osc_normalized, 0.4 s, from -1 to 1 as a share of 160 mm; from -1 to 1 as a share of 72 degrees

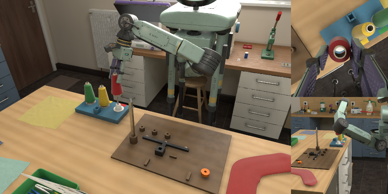R 598 -235 1100, 28 -18 -94, -54 -84 0, 39. Base. Camera 1388 294 1576, -76 -37 -53, -42 91 -3

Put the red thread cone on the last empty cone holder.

[0.007, 0.002, -0.295, -0.009, 0.005, 0.000, 0.98, 0.000, 0.000, 0.000]
